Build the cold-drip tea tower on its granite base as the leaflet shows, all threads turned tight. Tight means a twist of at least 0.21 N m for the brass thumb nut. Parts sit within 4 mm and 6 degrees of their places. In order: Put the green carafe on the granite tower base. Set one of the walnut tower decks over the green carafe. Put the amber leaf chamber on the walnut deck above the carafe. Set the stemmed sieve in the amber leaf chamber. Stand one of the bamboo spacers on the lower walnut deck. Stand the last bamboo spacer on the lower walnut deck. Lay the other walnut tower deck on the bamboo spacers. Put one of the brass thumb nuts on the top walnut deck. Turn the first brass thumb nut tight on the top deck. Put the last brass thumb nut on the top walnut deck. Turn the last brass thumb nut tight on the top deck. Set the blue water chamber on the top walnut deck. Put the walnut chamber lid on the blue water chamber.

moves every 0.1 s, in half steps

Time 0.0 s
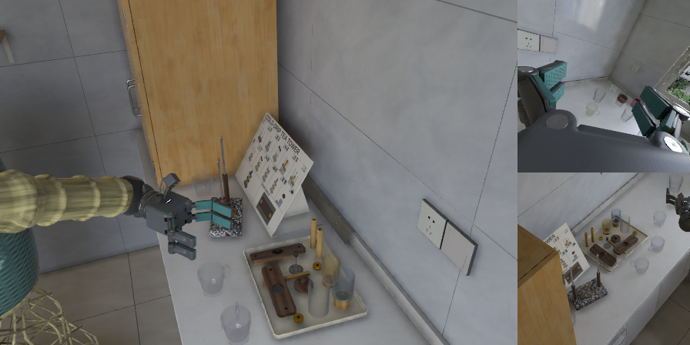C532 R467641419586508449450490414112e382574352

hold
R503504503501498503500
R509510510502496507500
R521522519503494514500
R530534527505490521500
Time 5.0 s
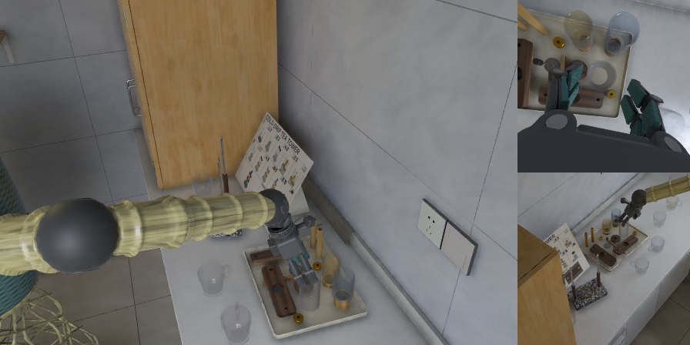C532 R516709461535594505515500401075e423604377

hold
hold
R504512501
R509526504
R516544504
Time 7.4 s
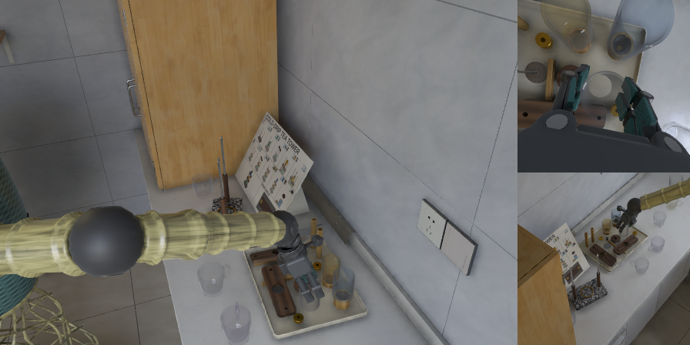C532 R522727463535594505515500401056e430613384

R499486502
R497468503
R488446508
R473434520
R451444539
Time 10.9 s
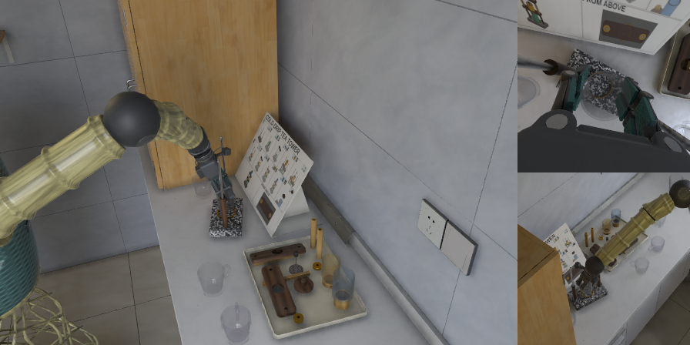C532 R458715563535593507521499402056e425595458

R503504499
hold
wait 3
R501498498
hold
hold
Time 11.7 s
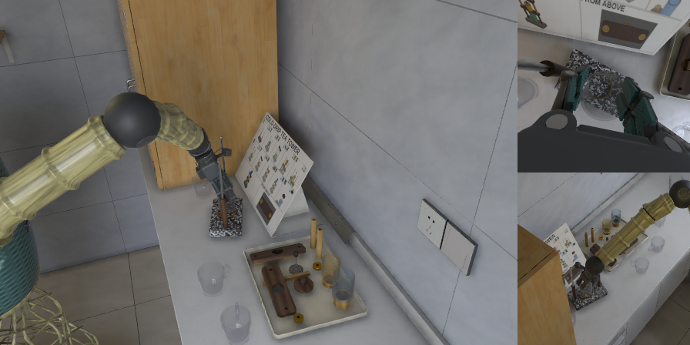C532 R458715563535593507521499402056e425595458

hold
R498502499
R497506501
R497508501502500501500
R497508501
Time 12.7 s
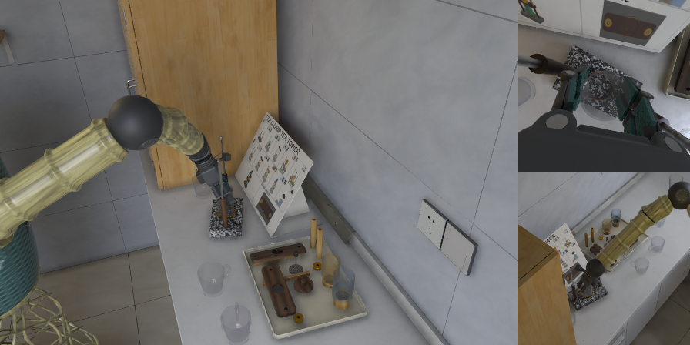C532 R457719563535593508521500402056e426598459

R500510500
R498508499
R498498499
hold
hold
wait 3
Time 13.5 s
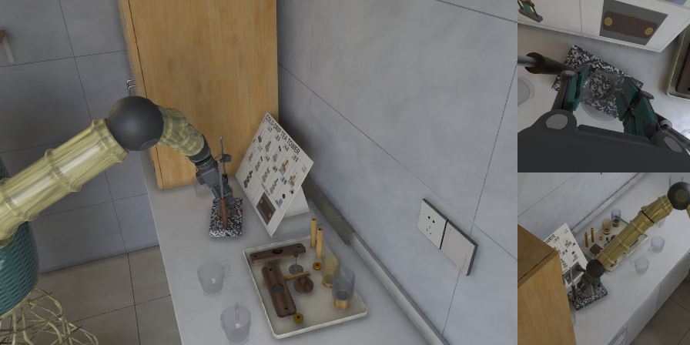C532 R457720563535593508521500402056e426598460

R499500502
R499502502
hold
R500504500500500500513
hold
R500502500
hold
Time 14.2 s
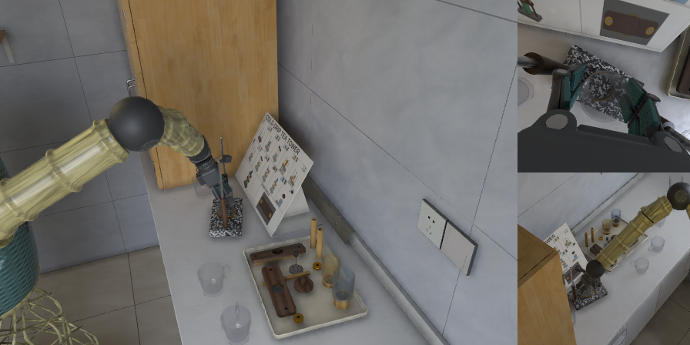C532 R457721563535594508521500402070e426599460

hold
hold
hold
R494486498
R486470497
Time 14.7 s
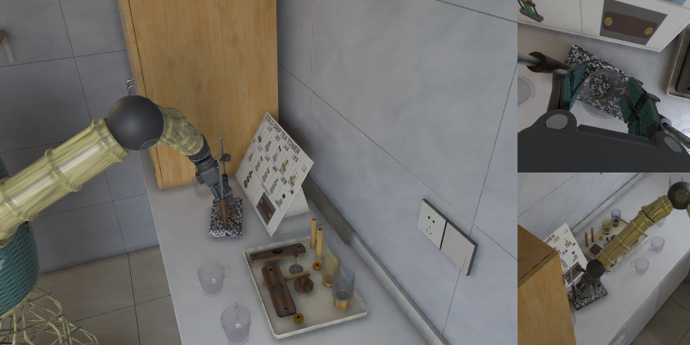C532 R457719563535593508521500402070e426598459

R478446496
R471428493
R465416486
R460410482
R456410476497500501500
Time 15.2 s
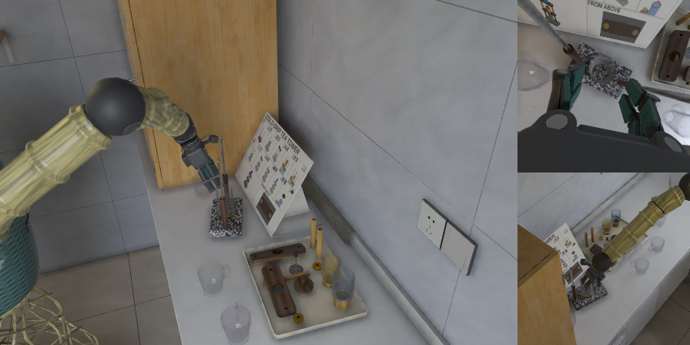C532 R447698559535593508522500402070e421585452

R448414469495500502497
R442426456494500504500
R440440445493502506495
R439464431491502507500
R441488419491500507496
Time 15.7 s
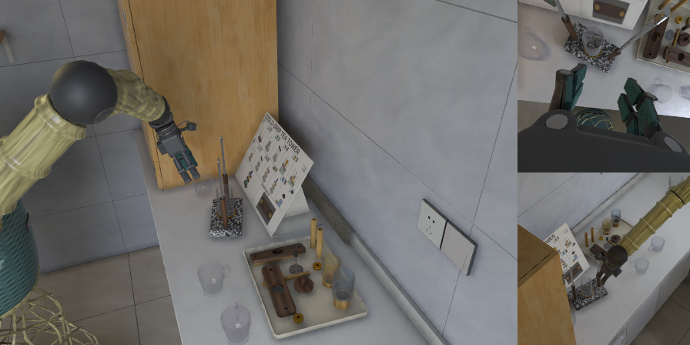C532 R431682545531595503521496402062e413572438

R457512412487500510500
R481530409485502511500
R521548424483502511500
R555556442483502511500
R577556461485502511500
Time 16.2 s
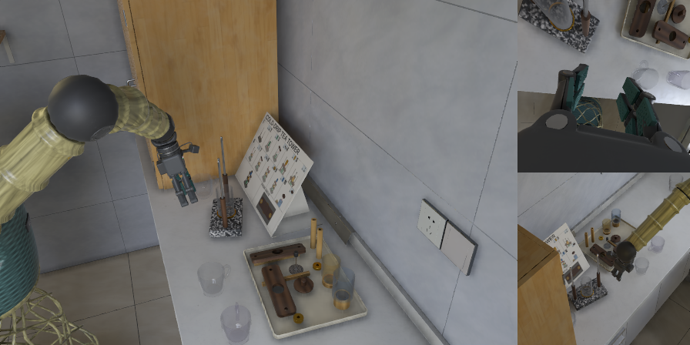C532 R435692525522597490521485403060e416574427

R587552476487502510500
R590548483489502506500
R590546488492500505500
R593546493492500505500
R593548491492500505500
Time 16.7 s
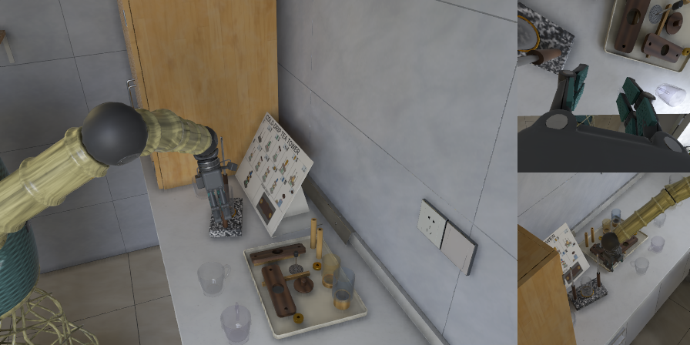C532 R458704521515597481522478405060e426589430

R593546493492500505500
R593546493490500505500
R593546493490500503500
R591546492492500503500
R584542494492500503500
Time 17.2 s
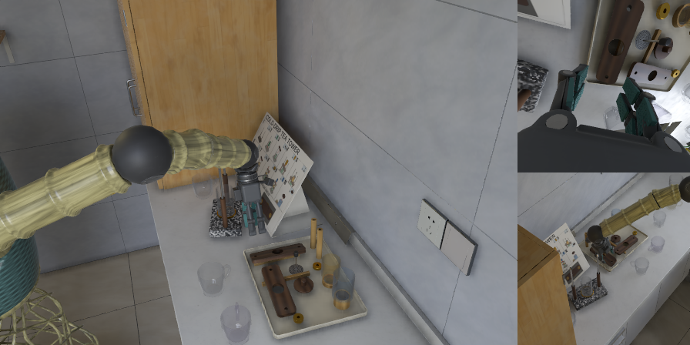C532 R485718518509596472523471407060e434605437

R575536495492500503500
R557526496
R537516499498500499500
R517508500
hold
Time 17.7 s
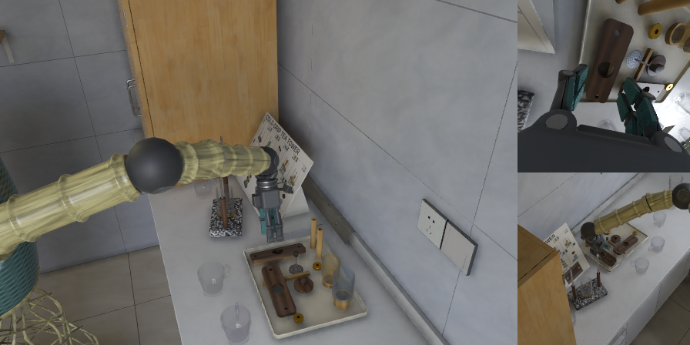C532 R497724517507595469523468408060e437614443

hold
hold
R500508496
R501520492498500499500
R502536488
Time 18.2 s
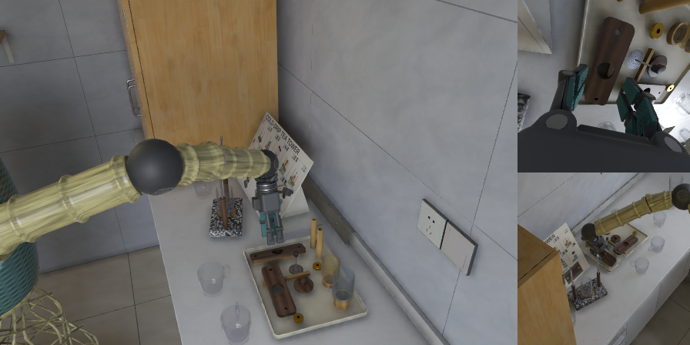C532 R497727516507595468523468408060e437615443

R503546486
R504546484501500498500
R503538486
R502528490
R500520494
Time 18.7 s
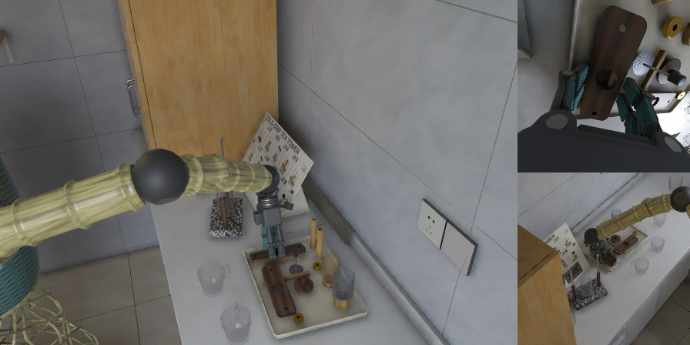C532 R498738512508595469523468408060e439621442

R501510498
hold
R500500500500500500487
hold
hold
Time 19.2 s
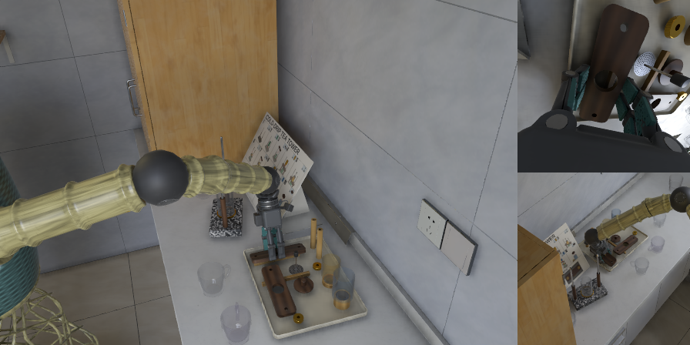C532 R498738512508595469523468408055e439621442

hold
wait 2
R500486500
R500468500
R497442501
R497422503500498500500
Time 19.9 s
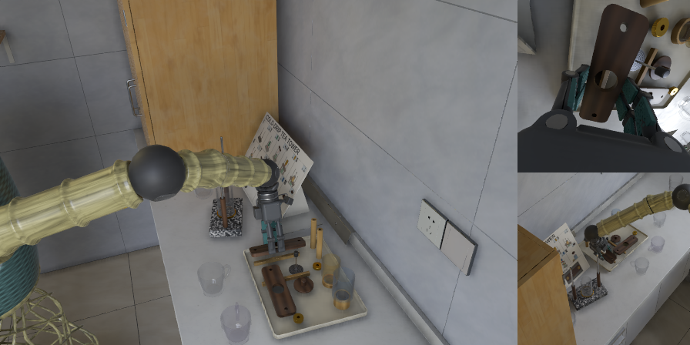C532 R498729512508595469523468408055e438617441

R493408508499494502500
R489400513501490503500
R482398519503486503500
R477400526502482505500
R473406532502476505500
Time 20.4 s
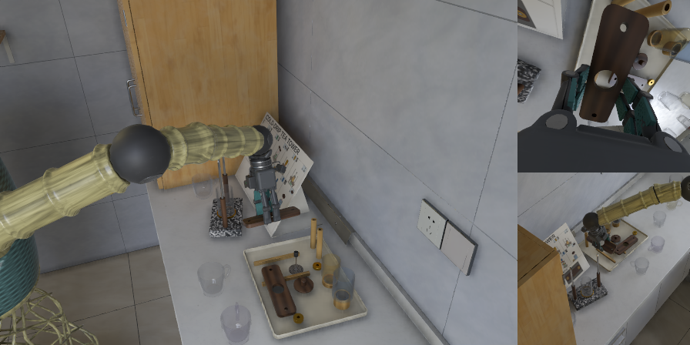C532 R493702517510595472536470412055e433603436

R469410537502470505500
R465418540503468508500
R462426543505468508500
R462434543504466506500
R463440541504466506500
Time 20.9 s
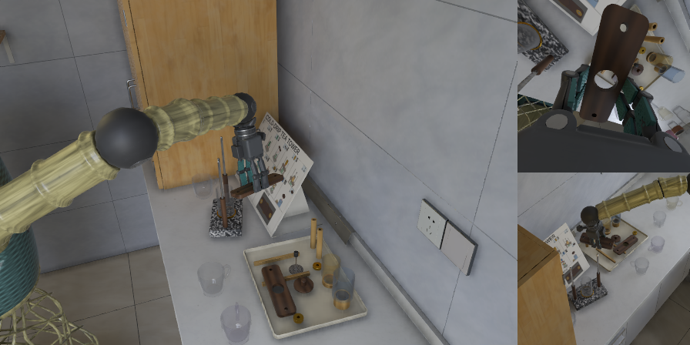C532 R483682528512597479564476427055e428594435

R464442542506466507500
R464444542505466508500
R462444543503466508500
R462444543504468506500
R462444543504468506500
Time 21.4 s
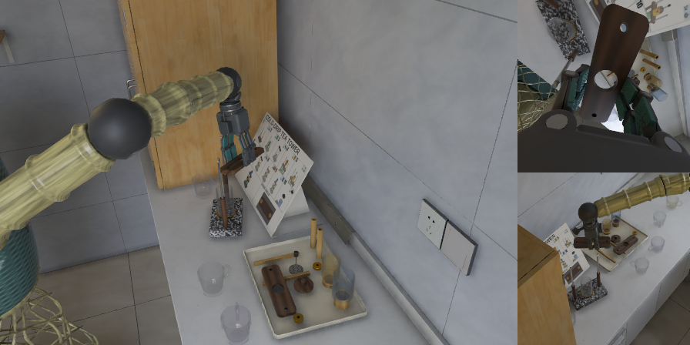C532 R473666540511598487585484450055e426589436

R462444543505466508500
R463444541505466508500
R464446542506466507500
R462452543506466507500
R462464543504466506500
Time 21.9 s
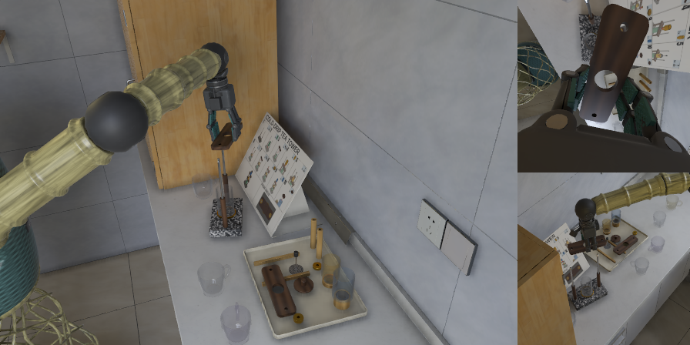C532 R463652552508600495598491480055e424587439

R464488542504468506500
R465516540504470506500
R474548529502478505500
R486568514503488503500
R496560505502494501500
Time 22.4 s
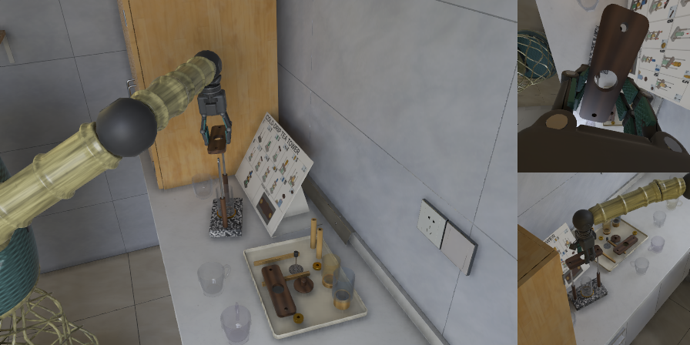C532 R457662559505600499600495500055e427592443

R500538500
R497518501
hold
hold
hold
R502498501
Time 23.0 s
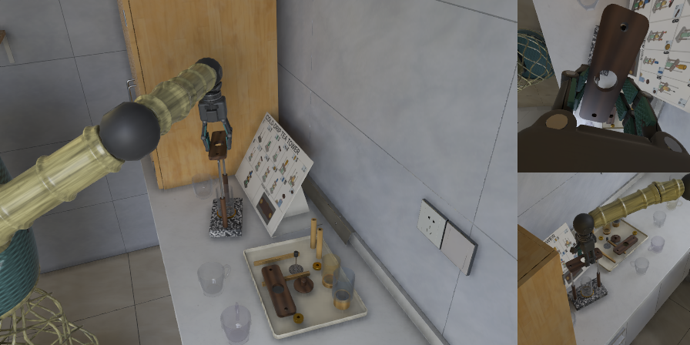C532 R457665560505600499600495501055e428595443

R504500501501500503500
R503502503
R502506501
R500510500
R498510499
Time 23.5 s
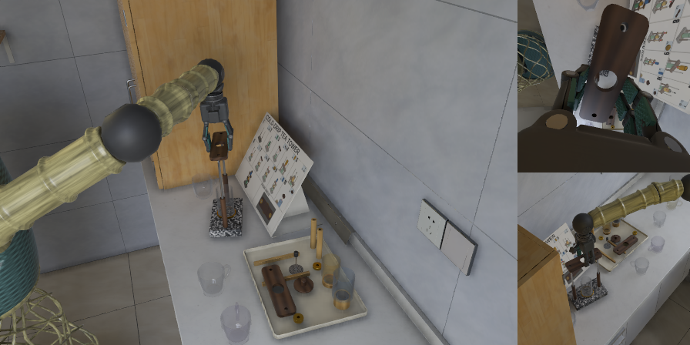C532 R457666560504600499600496501055e429596444

R497514501
R502498501
hold
hold
R500496500
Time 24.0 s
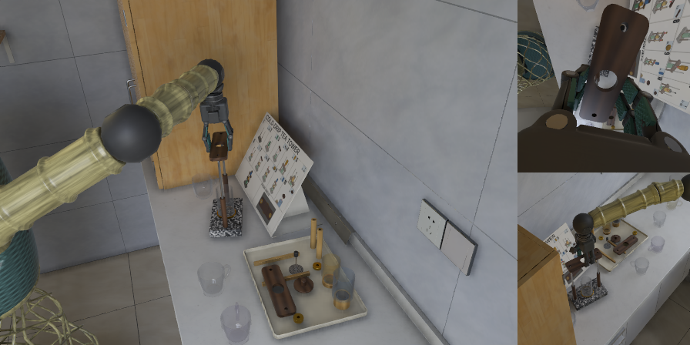C532 R457666560503600500600497501055e429596444

hold
hold
R496496499
R494490498
hold
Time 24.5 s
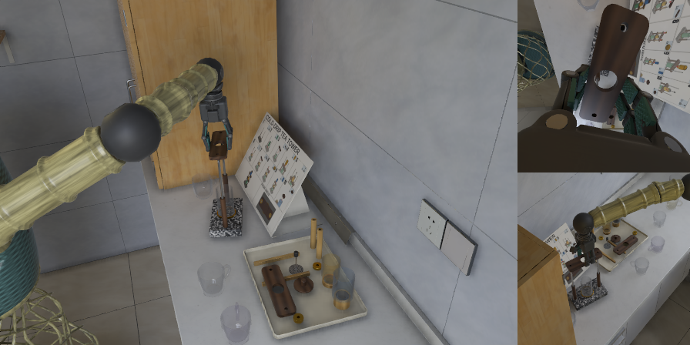C532 R457665560504600500600496501055e428595443

hold
R497500501
hold
hold
hold
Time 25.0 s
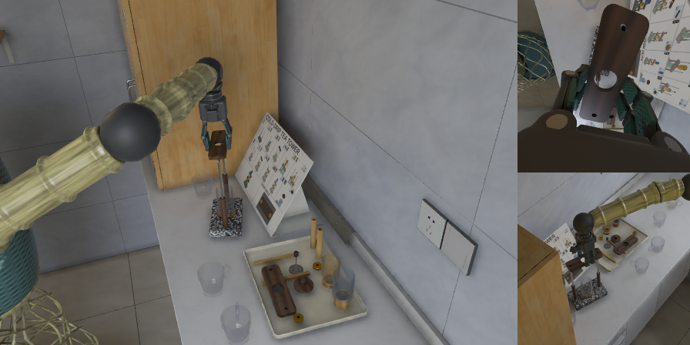C532 R456665560504600500600496501055e428595443

R502500501
R504500501498502499500
R504504501
R499508502500500500500
R500510500
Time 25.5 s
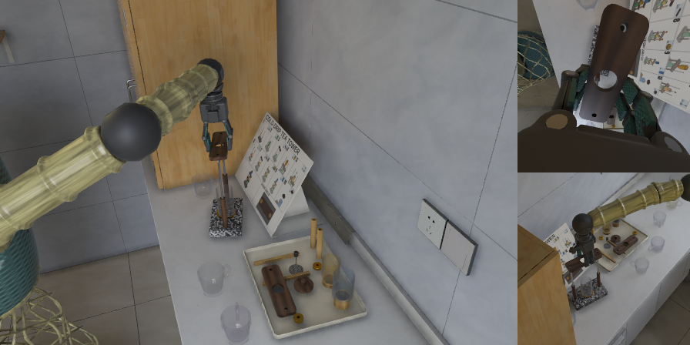C532 R457666560504600499600496500055e428595444

R500510500
R500510500
R497510501
R497510501
R500512500
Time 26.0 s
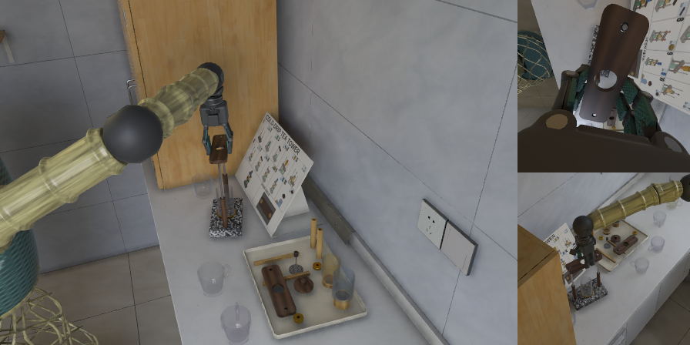C532 R457669560504600499600496500055e429597444

R500510500
R500506500
hold
hold
R500506500500500504500
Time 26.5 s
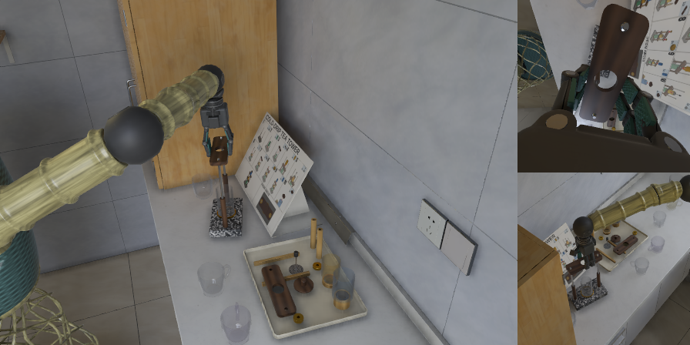C532 R457671560504600499600496500055e429597444

R502514501500500506500
R502524501500500506500
R500532500
R500550500
R500568500
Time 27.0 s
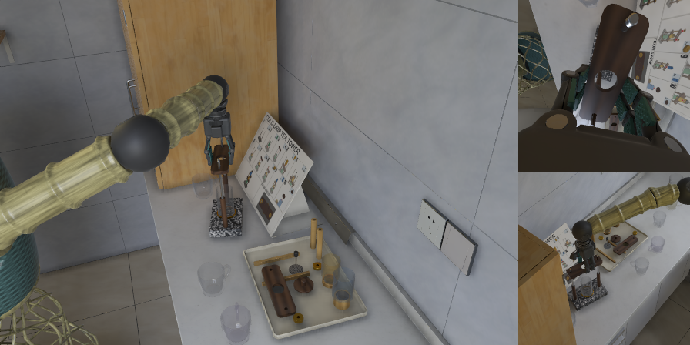C532 R457679560500600499600500500055e432602445

R500584500
R500590500
R500580500
R500562500
R500544500
